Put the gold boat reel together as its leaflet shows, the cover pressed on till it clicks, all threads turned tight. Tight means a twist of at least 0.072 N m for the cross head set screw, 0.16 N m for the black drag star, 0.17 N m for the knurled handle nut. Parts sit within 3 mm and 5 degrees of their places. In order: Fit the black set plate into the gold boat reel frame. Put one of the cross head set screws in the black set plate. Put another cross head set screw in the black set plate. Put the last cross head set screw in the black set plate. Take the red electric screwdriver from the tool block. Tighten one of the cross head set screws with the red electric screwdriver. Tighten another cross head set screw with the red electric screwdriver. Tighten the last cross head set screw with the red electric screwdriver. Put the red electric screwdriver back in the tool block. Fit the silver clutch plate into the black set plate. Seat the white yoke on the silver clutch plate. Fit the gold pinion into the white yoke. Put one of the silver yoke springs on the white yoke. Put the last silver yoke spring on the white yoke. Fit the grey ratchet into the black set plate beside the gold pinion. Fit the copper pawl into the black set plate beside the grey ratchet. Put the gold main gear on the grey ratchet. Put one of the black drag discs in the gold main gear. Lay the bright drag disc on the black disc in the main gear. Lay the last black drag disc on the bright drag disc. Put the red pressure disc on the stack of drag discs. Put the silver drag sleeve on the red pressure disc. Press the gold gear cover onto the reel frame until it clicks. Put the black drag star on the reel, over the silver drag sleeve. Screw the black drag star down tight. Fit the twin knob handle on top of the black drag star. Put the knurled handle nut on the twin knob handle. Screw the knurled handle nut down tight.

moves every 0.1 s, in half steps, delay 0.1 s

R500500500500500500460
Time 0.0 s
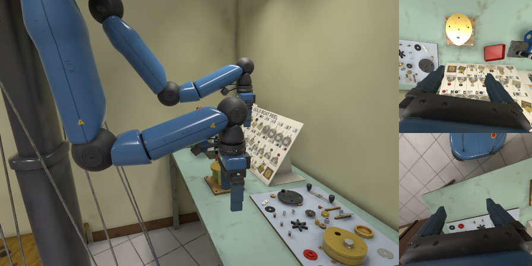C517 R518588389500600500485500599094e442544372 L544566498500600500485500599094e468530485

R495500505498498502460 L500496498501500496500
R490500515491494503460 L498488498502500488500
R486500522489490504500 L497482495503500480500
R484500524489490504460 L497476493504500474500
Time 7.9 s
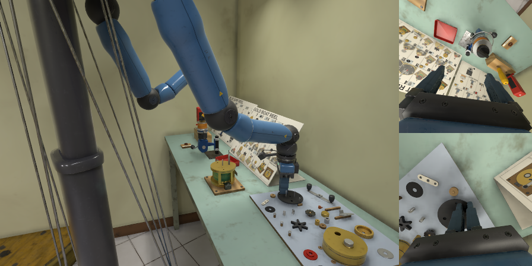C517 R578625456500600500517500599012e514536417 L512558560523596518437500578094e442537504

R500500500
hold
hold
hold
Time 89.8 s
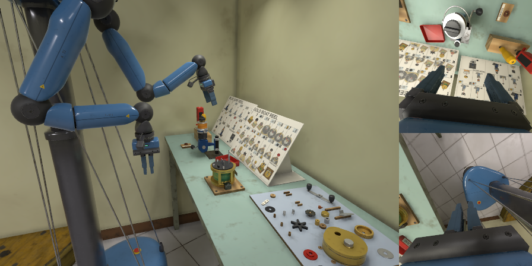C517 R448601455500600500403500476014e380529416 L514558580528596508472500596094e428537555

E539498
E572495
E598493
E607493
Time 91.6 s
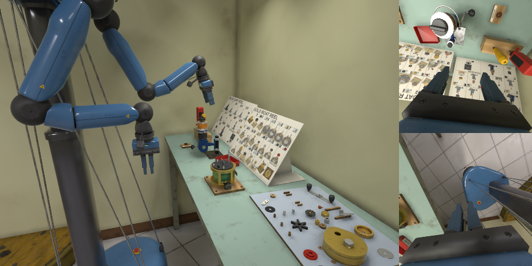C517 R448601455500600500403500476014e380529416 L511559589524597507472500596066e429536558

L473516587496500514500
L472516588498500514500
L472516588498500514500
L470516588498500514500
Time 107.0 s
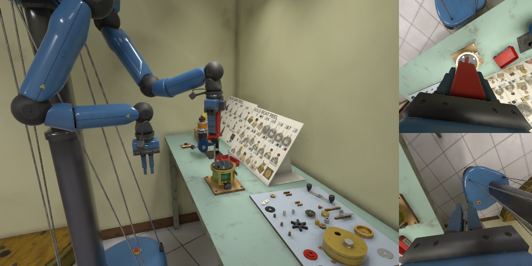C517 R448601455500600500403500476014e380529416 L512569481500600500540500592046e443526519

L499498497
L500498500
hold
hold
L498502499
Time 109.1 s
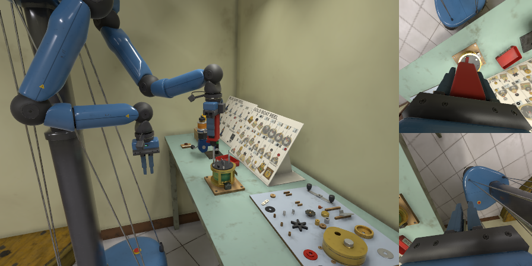C517 R448601455500600500403500476014e380529416 L511571480500600500541500591046e443525518

hold
hold
hold
L498512499
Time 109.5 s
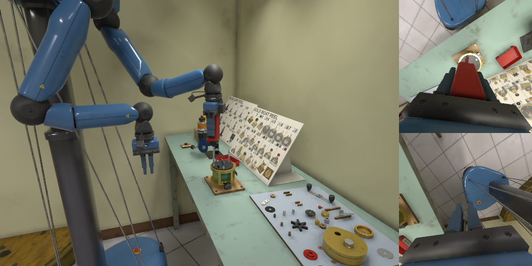C517 R448601455500600500403500476014e380529416 L511571480500600500541500591046e443525518

hold
hold
hold
hold
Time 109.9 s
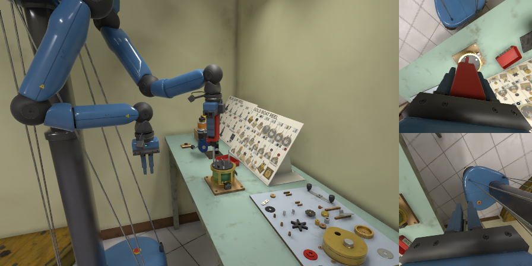C517 R448601455500600500403500476014e380529416 L511571480500600501541500591046e443525518

L500512500
hold
hold
hold
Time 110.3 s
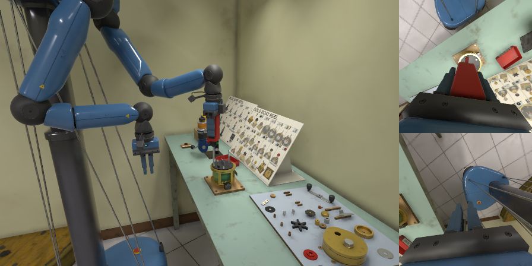C517 R448601455500600500403500476014e380529416 L511571480500600500541500591046e443525518

hold
L499512502
hold
hold
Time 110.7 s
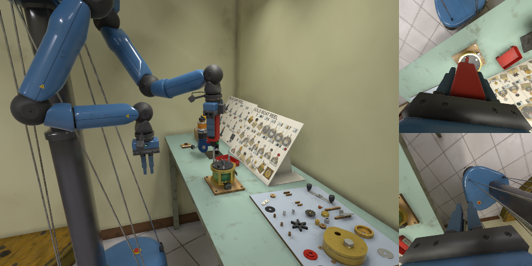C517 R448601455500600500403500476014e380529416 L511571480500600500541500591046e443525518

L498512499
hold
hold
L500512500
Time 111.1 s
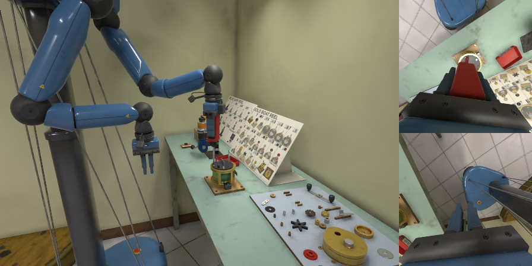C517 R448601455500600500403500476014e380529416 L511571480500600500541500591046e443525518

hold
L500512500
hold
hold
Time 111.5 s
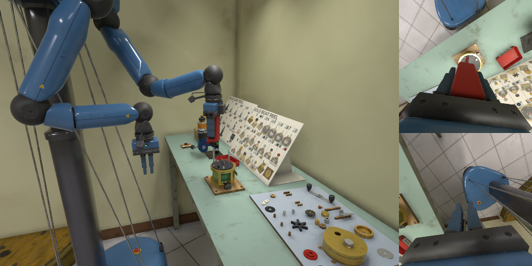C517 R448601455500600500403500476014e380529416 L511572480500600500541500591046e443525518

hold
hold
hold
hold
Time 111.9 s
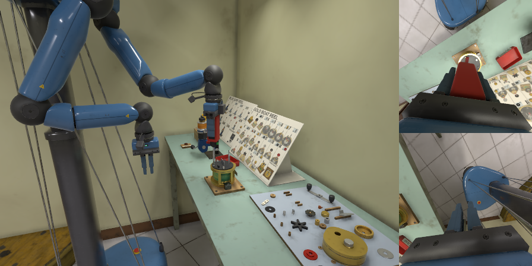C517 R448601455500600500403500476014e380529416 L511572480500600500540500592046e443525518

L498514499
hold
L497512501
hold
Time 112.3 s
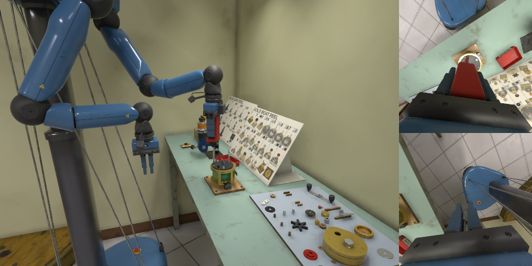C517 R448601455500600500403500476014e380529416 L511572480500600500540500592046e443525518

hold
hold
hold
L500512500
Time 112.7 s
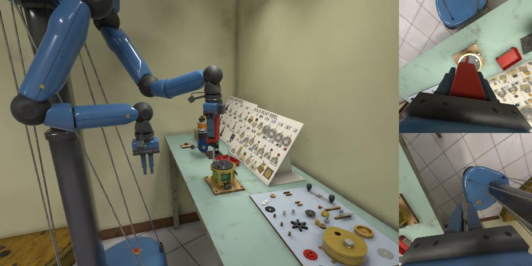C517 R448601455500600500403500476014e380529416 L511572480500600500539500592046e443526518

hold
hold
L500506500500498500500
L500500500500492500500
L500490500500492500500
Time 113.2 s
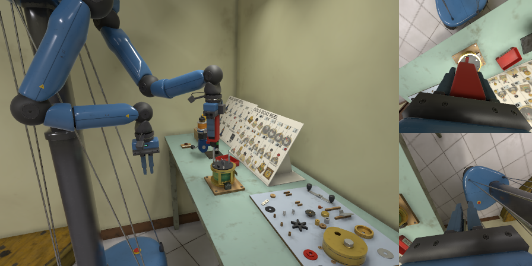C517 R448601455500600500403500476014e380529416 L511572480500600500538500592046e443525518

L499478497
L501478489500502500500
L501488478500504500500
L506496468500506500500
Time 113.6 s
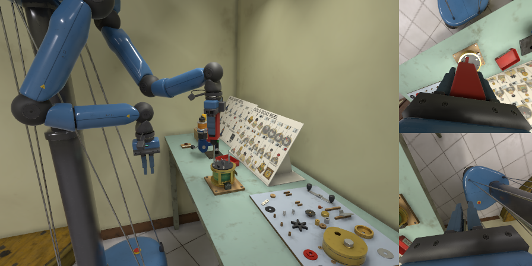C517 R448601455500600500403500476014e380529416 L512569479500600500536500593046e443525517

L513498462500508500500
L527498475498506499500
L536498493498504499500
L536498504
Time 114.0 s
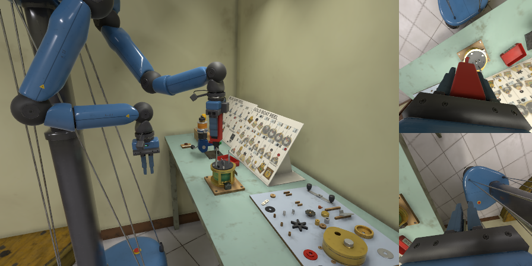C517 R448601455500600500403500476014e379529416 L516569472500600500540500591046e449519513

L527496508500500500500
L513496506
hold
L500496500
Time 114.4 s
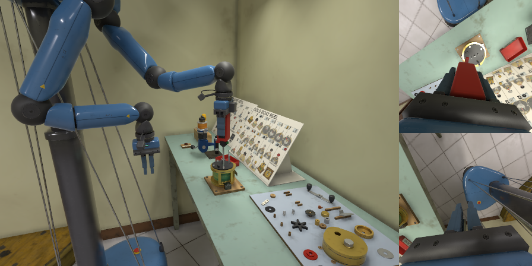C517 R448601455500600500403500476014e380529416 L521569473500600500541500591046e452516512

hold
hold
hold
L499502502
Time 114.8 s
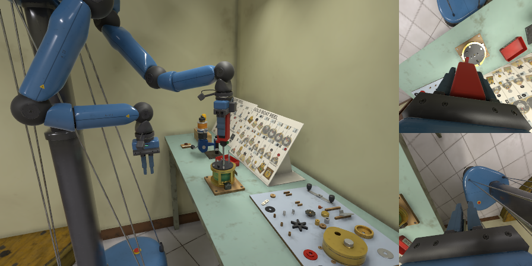C517 R448601455500600500403500476014e380529416 L521569473500600500541500591046e452516512

L497508501
L498514499
L500514500
L498516499
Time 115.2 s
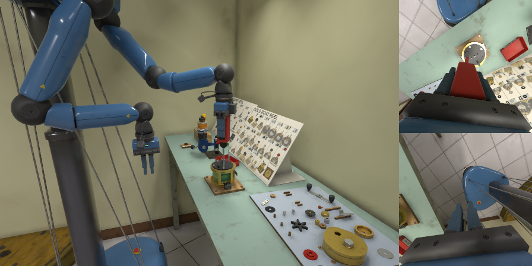C517 R448601455500600500403500476014e380529416 L521570473500600500541500591046e452515512

hold
hold
L499514502
hold
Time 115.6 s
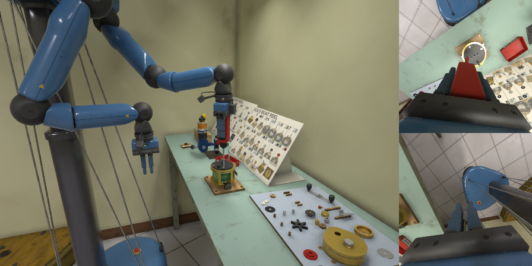C517 R447601455500600500403500476014e380529416 L521570473500600500541500591046e452515512

hold
hold
hold
hold
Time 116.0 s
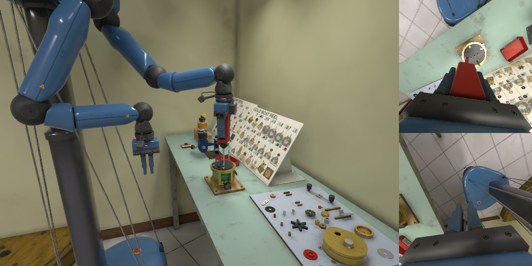C517 R448601455500600500403500476014e380529416 L521571473500600500541500591046e452515512

hold
hold
hold
hold
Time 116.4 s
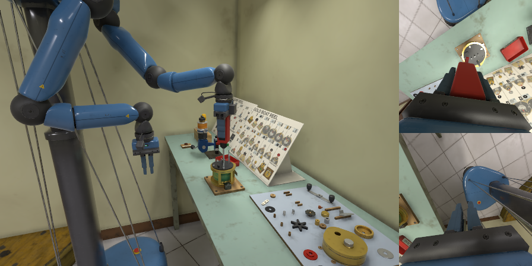C517 R448601455500600500403500476014e380529416 L521571473500600500541500591046e452516512

hold
hold
L500512500
hold
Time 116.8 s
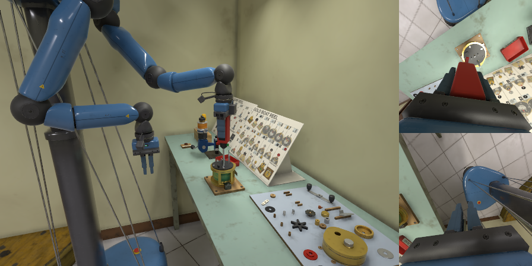C517 R448601455500600500403500476014e380529416 L521571473500600500541500591046e452516512

L497512501
L497514501
hold
hold
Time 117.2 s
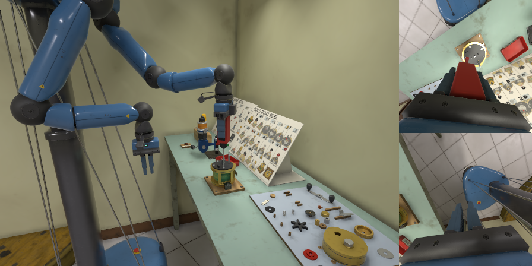C517 R448601455500600500403500476014e380529416 L521571473500600500541500591046e452516512

hold
hold
hold
hold
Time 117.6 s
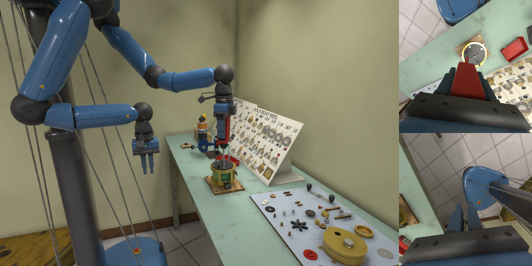C517 R448601455500600500403500476014e380529416 L521571473500600500541500591046e452516512

L500514500
hold
hold
L497514501
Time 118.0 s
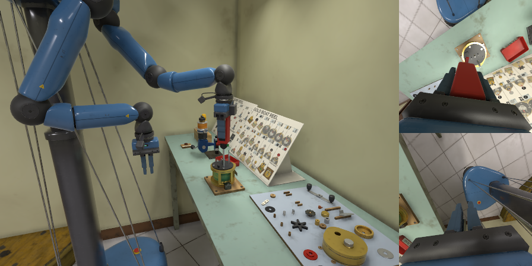C517 R447601455500600500403500476014e380529416 L521571473500600500541500591046e452515512

hold
hold
hold
hold
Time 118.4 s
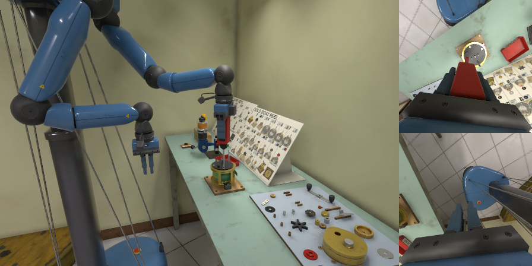C517 R448601455500600500403500476014e380529416 L521572473500600500540500591046e452516512

hold
L499514502
hold
L500512500
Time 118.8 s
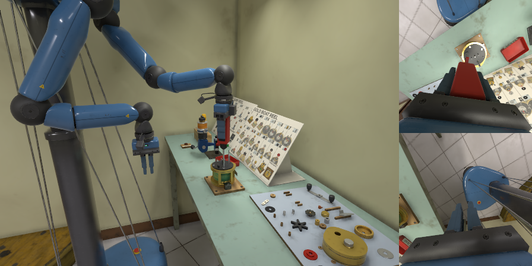C517 R448601455500600500403500476014e380529416 L521572473500600500540500592046e452516512

hold
hold
hold
L497514501
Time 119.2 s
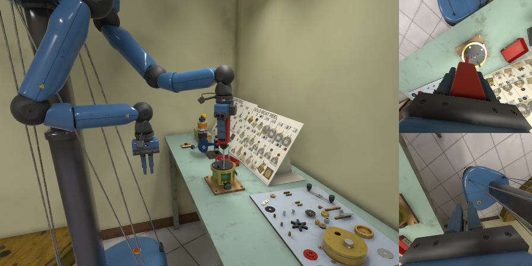C517 R448601455500600500403500476014e380529416 L521572473500600500539500592046e452515512

hold
L497512501
hold
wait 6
L499496502500498500500
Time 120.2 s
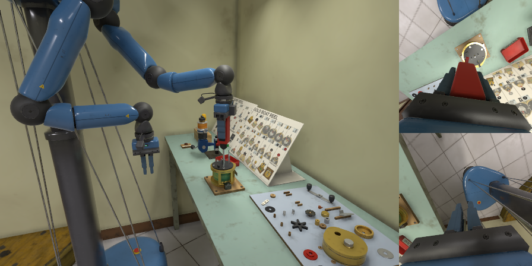C517 R448601455500600500403500476014e380529416 L521572473500600500539500592046e452516512

L503480504500492500500
L518464513500492500500
L535458523500494500500
L547458535500492500500
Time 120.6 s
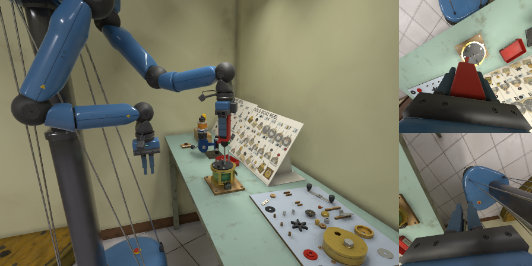C517 R448601455500600500403500476014e380529416 L524567475500600500535500594046e455513513

L557458549500492500500
L548466571500490500500
L531476590500488500500
L508488601500490500500
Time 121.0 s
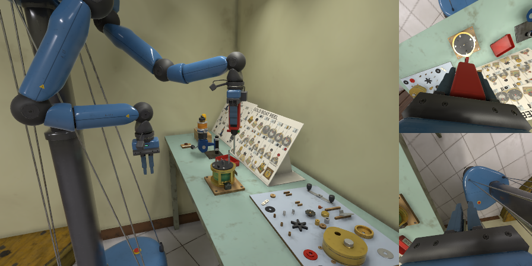C517 R448601455500600500403500476014e379529416 L534560485500600500529500596046e461509517

L493496605500490500500
L488500607500490500500
L488500605502490501500
L488502605502490501500
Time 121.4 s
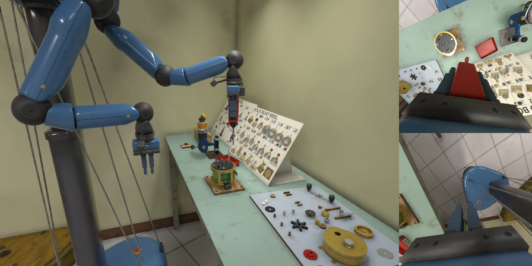C517 R448601455500600500403500476014e379529416 L534559512500600499521501598046e457517531

L489502603502490501500
L491502604500490500500
L488502605500490500500
L488500605500490500500
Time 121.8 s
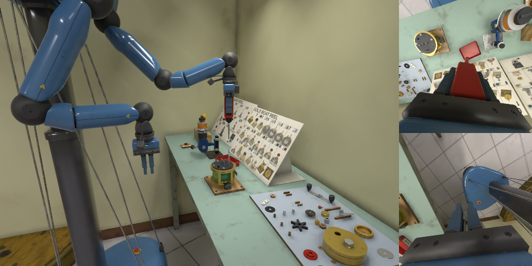C517 R448601455500600500403500476014e379529416 L532560535500600499513501599046e454522542

L488500605502490501500
L488500605502490501500
L488502605501490498500
L491502604501490498500
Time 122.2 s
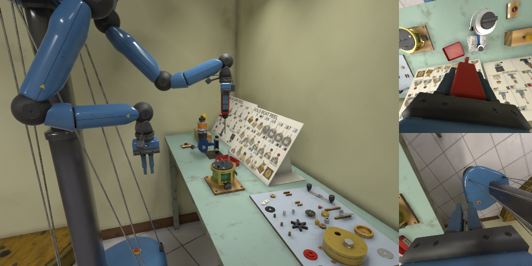C517 R448601455500600500403500476014e379529416 L530560556500600500506500600046e453523550

L491500604502490501500
L488500605502490501500
L488500605500490500500
L488500605500490500500
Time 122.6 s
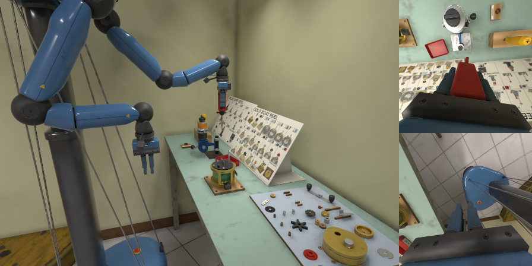C517 R448601455500600500403500476014e379529416 L527561580500600500498500600046e452522560

L489500603501490498500
L489500603501490498500
L483500602502490501500
L468504597502490501500
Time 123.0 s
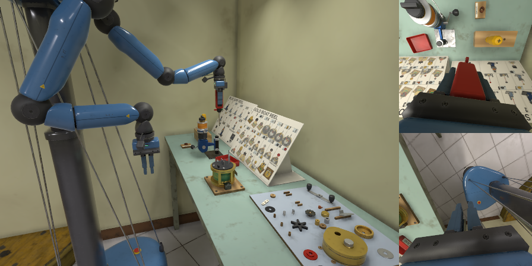C517 R448601455500600500403500476014e379529416 L525562603500600500490500600046e453518571

L451508590500490500500
L435512578500490500500
L427514567501490498500
L426516558500490500500
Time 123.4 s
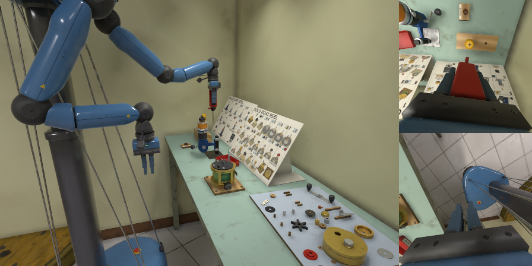C517 R448601455500600500403500476014e379529416 L513565626500600500482500598046e446519582

L433514553502492501500
L447512543502494501500
L458510533500494500500
L472518522
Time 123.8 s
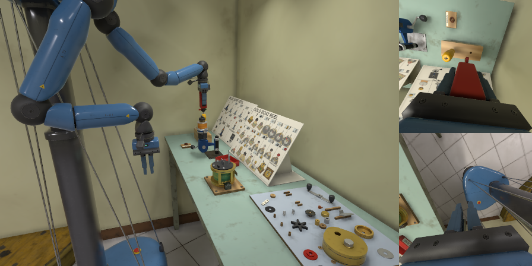C517 R448601455500600500403500476014e379529416 L499568637500600500476500597046e439522585

L482528514500498500500
L493530506
L497524501
L498512499
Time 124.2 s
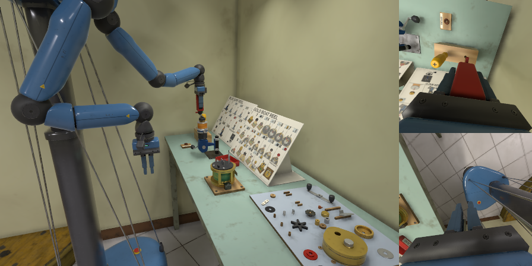C517 R448601455500600500403500476014e380529416 L496575640500600500475500597046e437523585

hold
hold
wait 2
L501498498
hold
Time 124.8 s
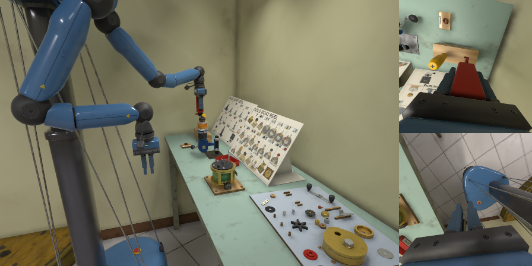C517 R448601455500600500403500476014e380529416 L496576640500600500475500597046e437523585

L501500498
L502504496
L501506498
L498508499
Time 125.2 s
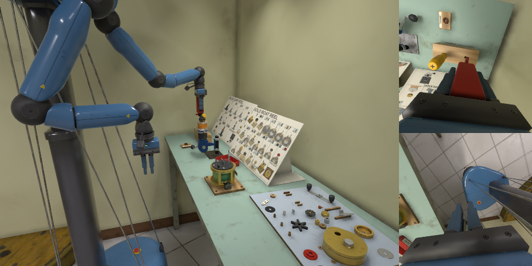C517 R448601455500600500403500476014e380529416 L496577639500600500475500597046e437523585

L498508499
L498508499
L500508500
L500508500
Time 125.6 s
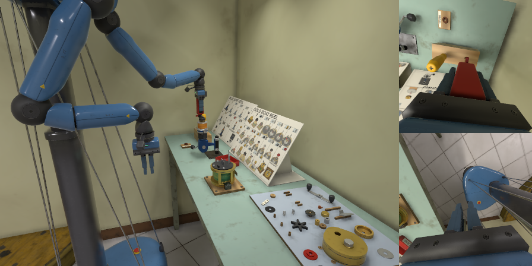C517 R448601455500600500403500476014e380529416 L496580639500600500475500597046e437523585

L501506498
L501508498
L498508499
L498508499
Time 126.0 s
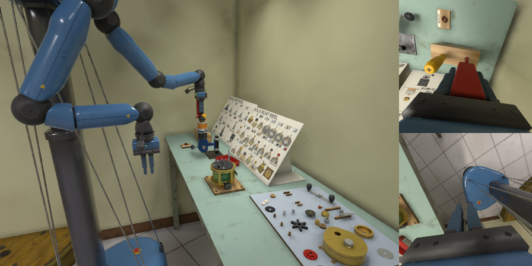C517 R448601455500600500403500476014e380529416 L496582639500600500475500597046e437523585

L500508500
L500508500
L500508500
L498508499
